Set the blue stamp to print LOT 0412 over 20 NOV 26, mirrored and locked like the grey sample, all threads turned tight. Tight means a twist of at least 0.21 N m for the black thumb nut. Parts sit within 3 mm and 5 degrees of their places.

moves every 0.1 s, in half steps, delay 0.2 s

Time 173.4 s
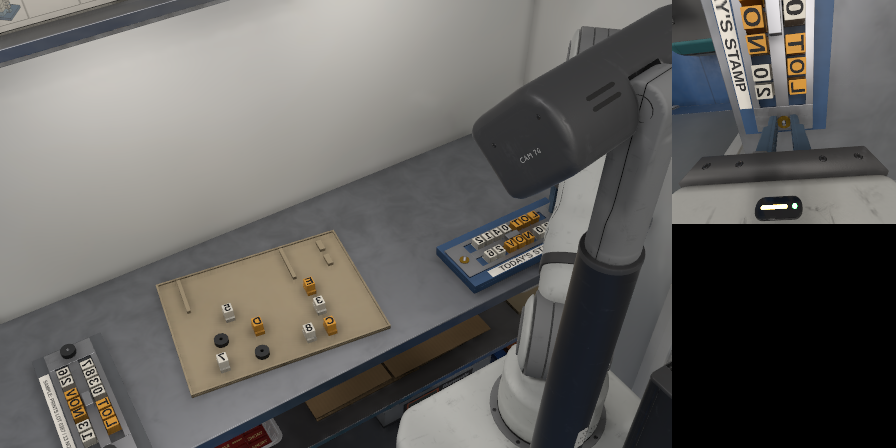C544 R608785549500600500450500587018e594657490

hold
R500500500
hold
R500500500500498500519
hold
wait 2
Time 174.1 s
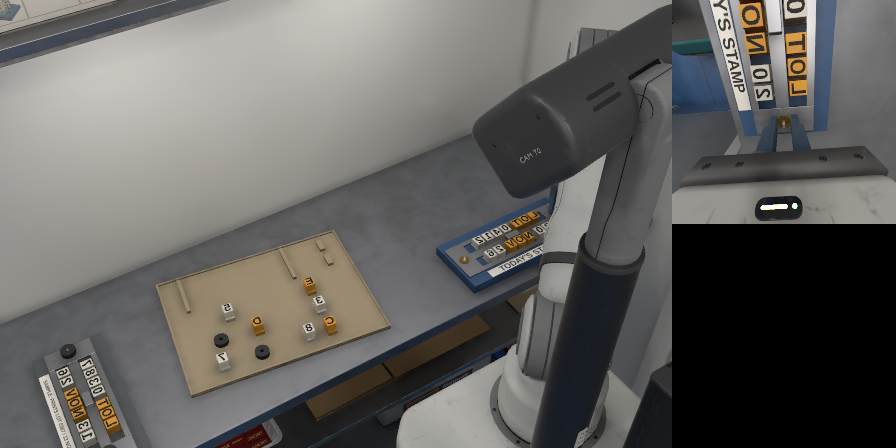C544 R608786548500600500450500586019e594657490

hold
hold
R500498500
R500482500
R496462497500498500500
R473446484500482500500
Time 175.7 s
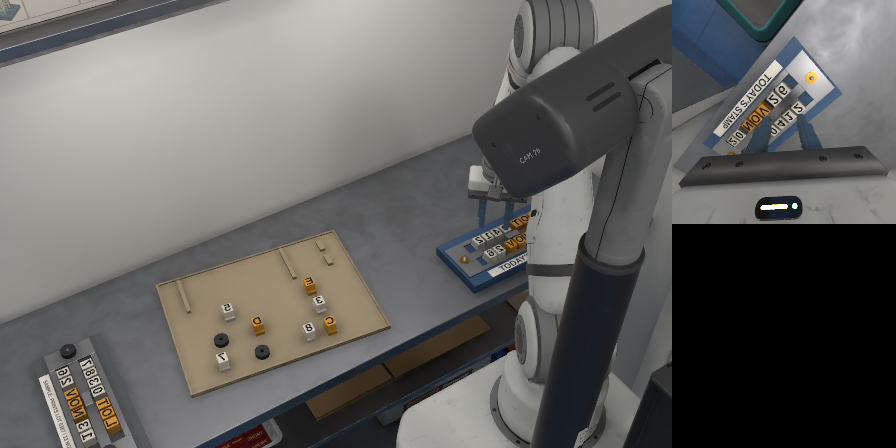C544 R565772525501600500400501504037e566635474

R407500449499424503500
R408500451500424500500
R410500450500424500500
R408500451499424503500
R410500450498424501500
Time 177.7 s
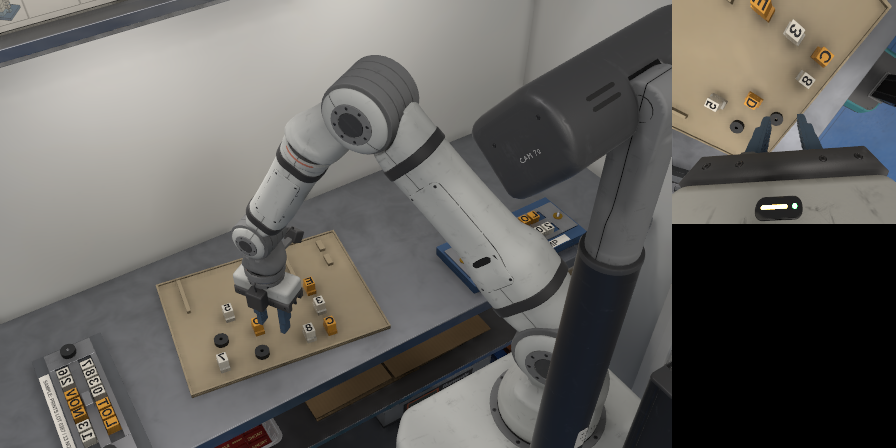C544 R460777467500600500592500460037e505643443

R497518499
R500508500
hold
hold
hold
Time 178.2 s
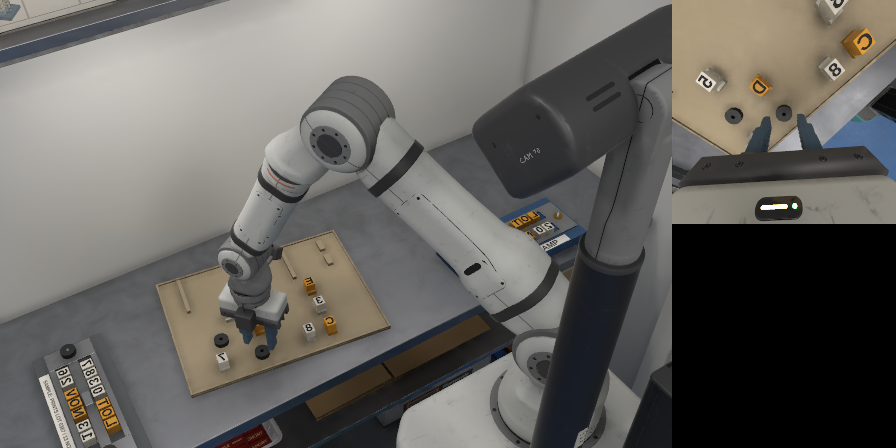C544 R458783466500600500594501467037e502646443

hold
R501510502
R500520500
R500528500
R500530500
R502524499
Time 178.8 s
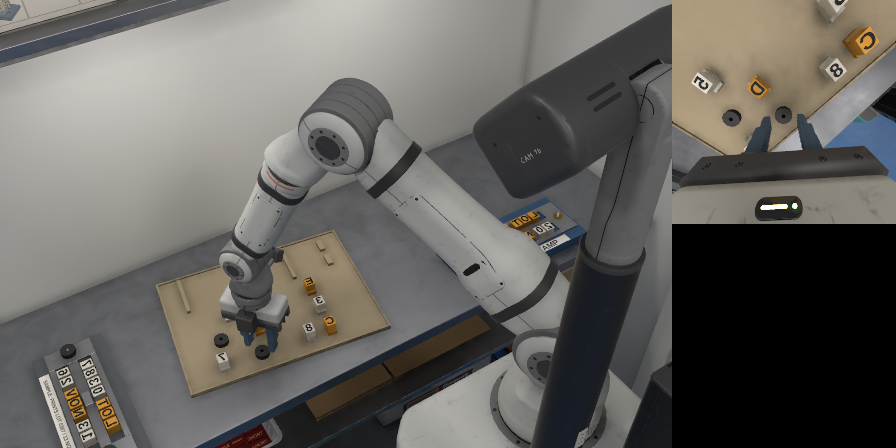C544 R458786466500600500594501467037e500649444

R500514500
R500506500
hold
hold
R500500500500500500463
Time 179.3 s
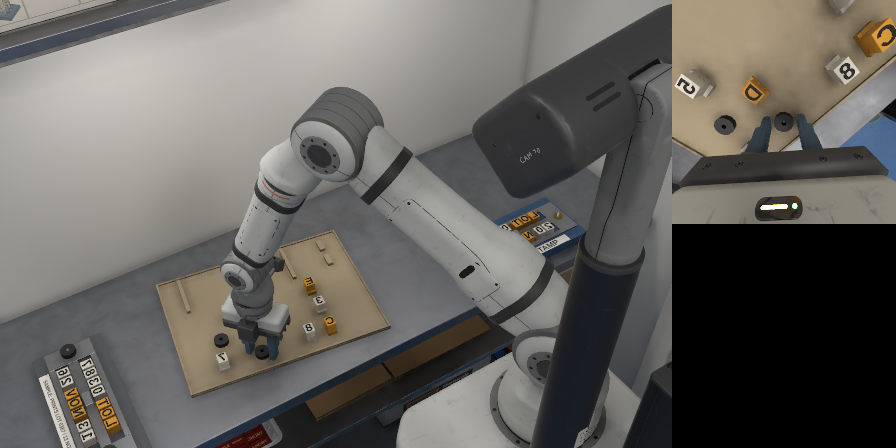C544 R458791466499600500594501467037e498652445

hold
hold
hold
hold
hold
R502496499
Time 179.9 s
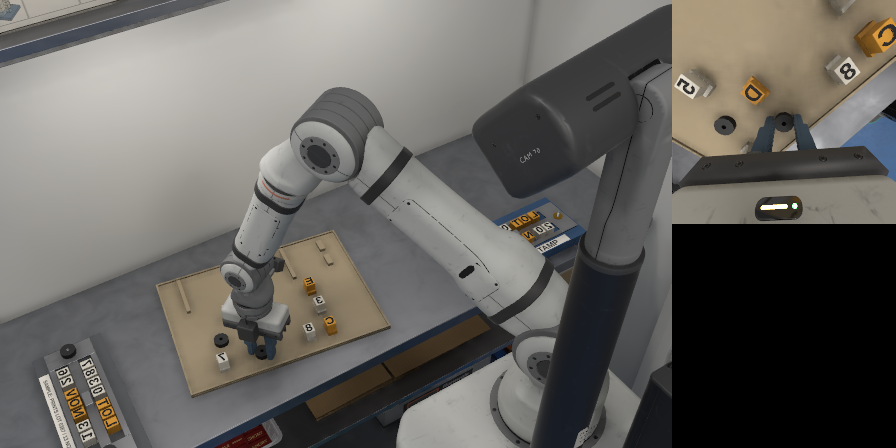C544 R458791466499600500594501467027e498652445

R500482500
R503462501
R515438508
R533422518
R563434534500498500500
R589456546
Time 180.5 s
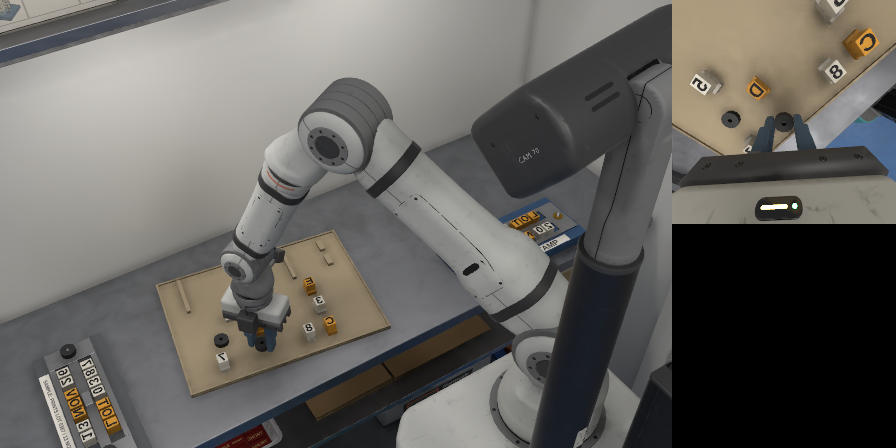C544 R460781467499600501594501467027e506642444

R604474555499498498500
R606486556499498498500
R607494558500496500500
R607498558
R607498558
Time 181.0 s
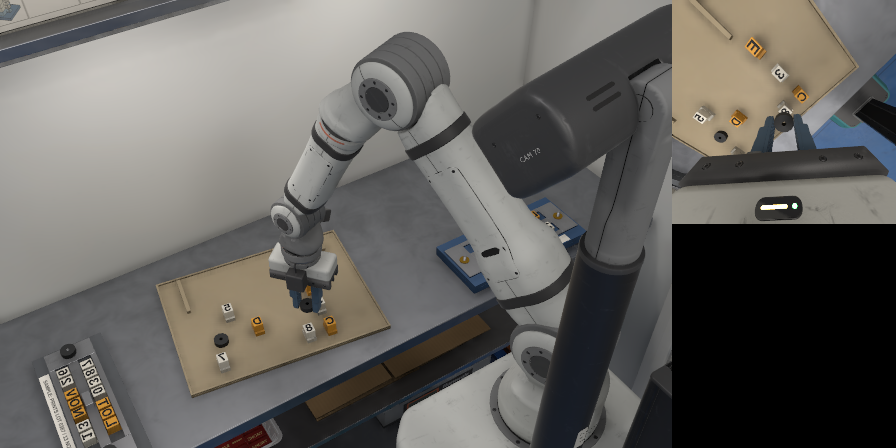C544 R485772480499600500595501469027e523633451

R606500556501498497500
R609500557501496497500
R609500557
R609500557500496500500
R607502558
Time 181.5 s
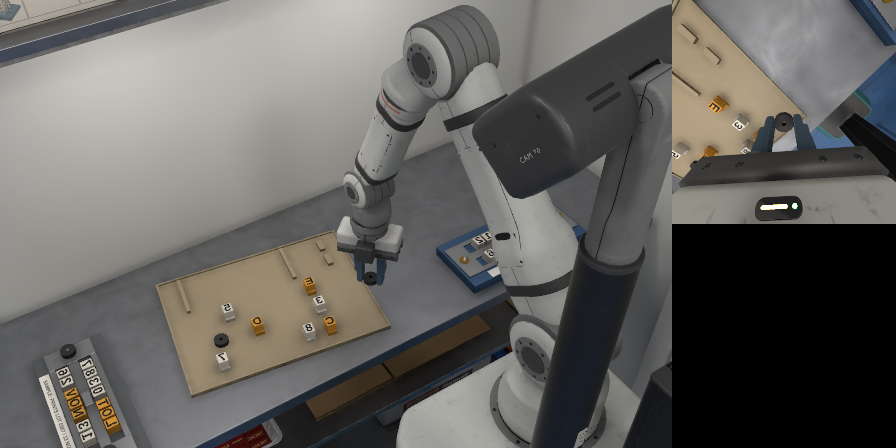C544 R515772496499600500596501472027e540631461

R607504558501498497500
R607508558501498497500
R601514554
R590520550502498499500
R564530536
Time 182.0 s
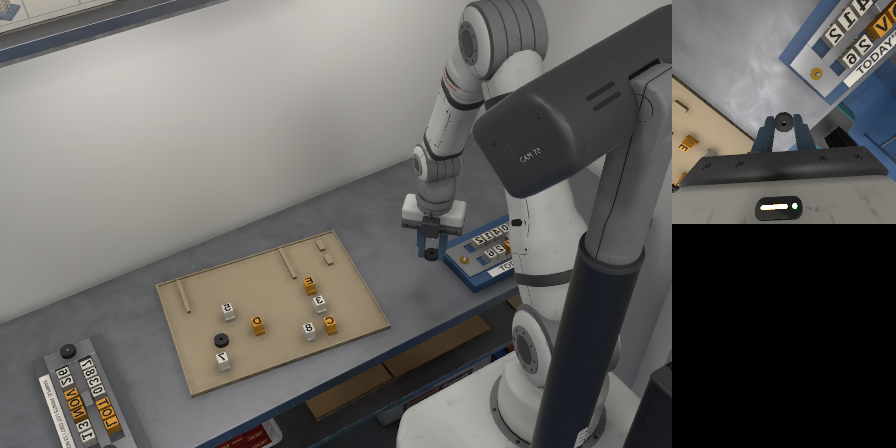C544 R544773511500600500597500474027e557633471

R536534520
R515528508
R504516503
R500508500
R498502501
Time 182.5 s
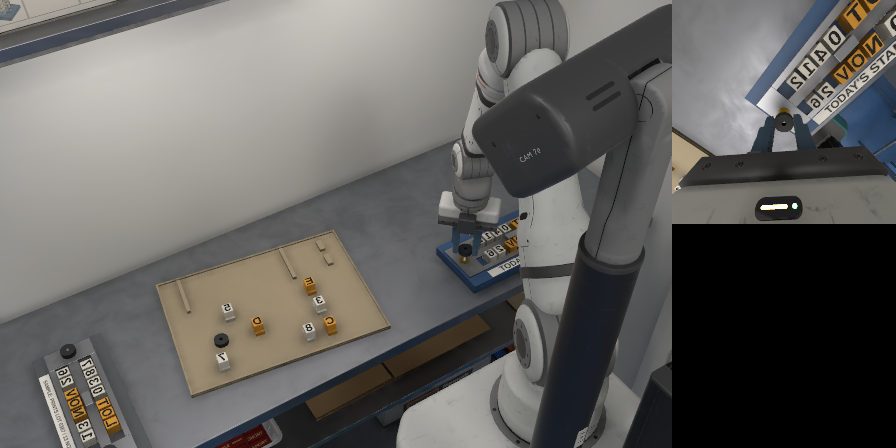C544 R556780518500600501597500475027e562638478

hold
hold
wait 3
R502504499
R502508499503500501500
R500510500
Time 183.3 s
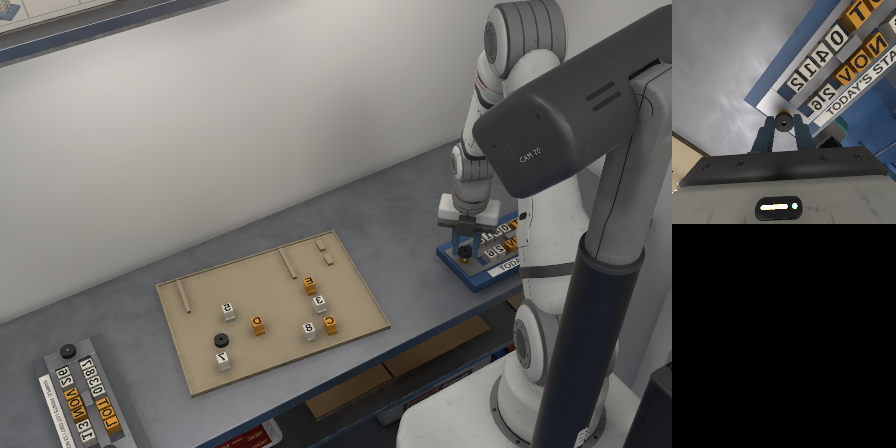C544 R556781518500600501597500475027e562639478

R500508500
R499508498
R499508498
R500506500
R500504500
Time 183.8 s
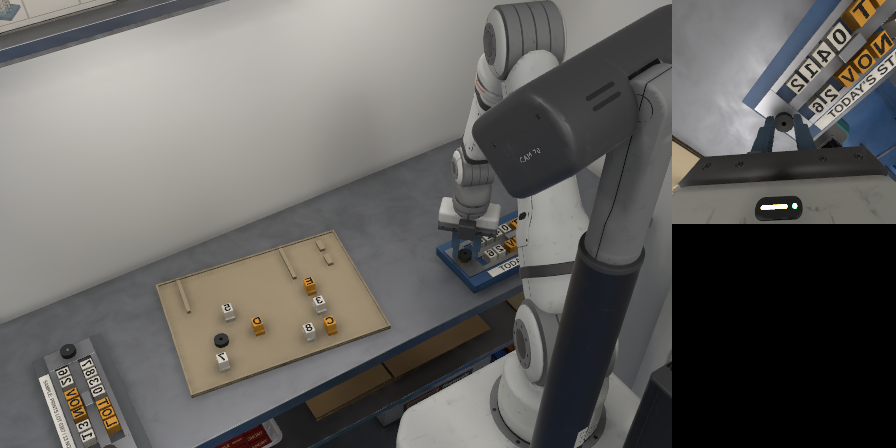C544 R556783518500600502597501475027e562640479

hold
R500504500
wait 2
R500504500498528501500
R500504500498558501500
R500504500501584502500
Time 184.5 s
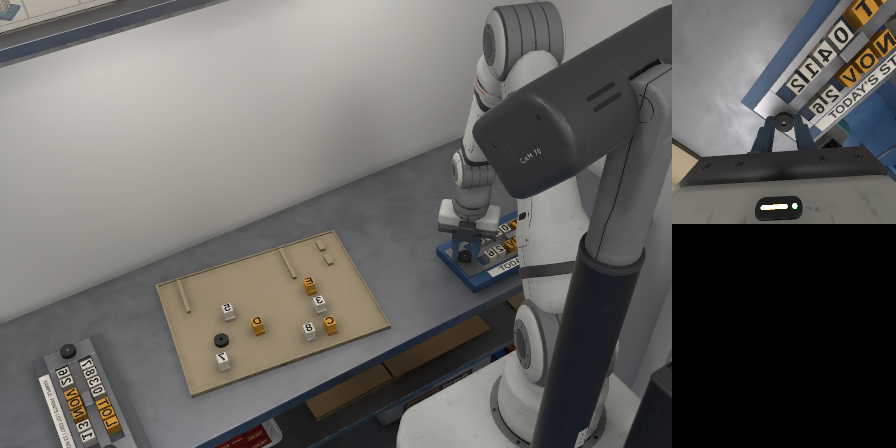C544 R556784518500600502596501472027e562641480

R500504500501602502500
R500502500499610503500
R500502500501612502500
R500502500501612502500
R500502500501612502500
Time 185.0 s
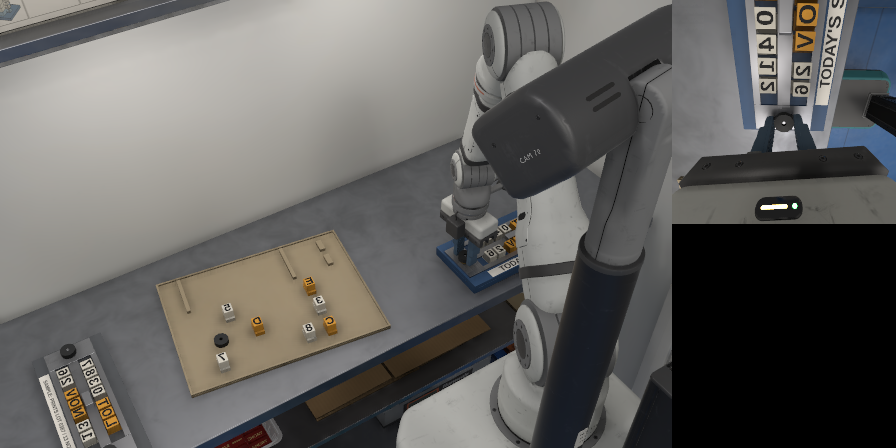C544 R556784518500600501541501409027e562641480

R500502500501612502500
R500502500502612504500
R500502500502612504500
R500502500501612502500
R500502500500612500500
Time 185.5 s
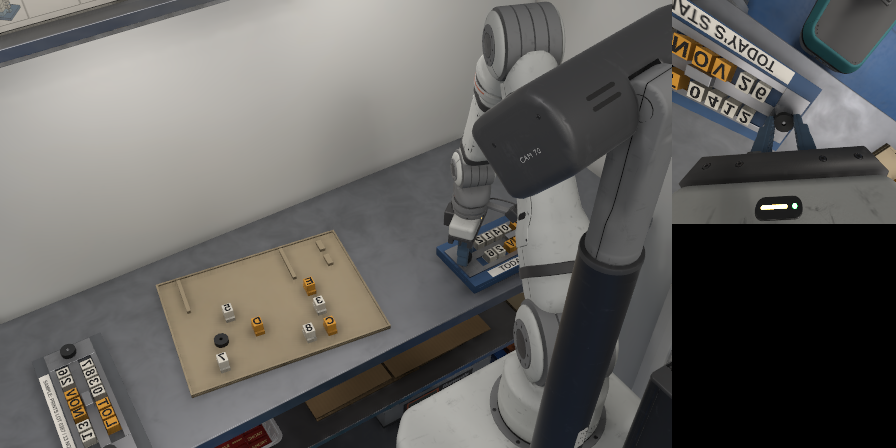C544 R556784518499600502442501419027e562641480

R500502500501612502500
R500502500501612502500
R500502500501612502500
R500502500499612503500
R500502500500612504500
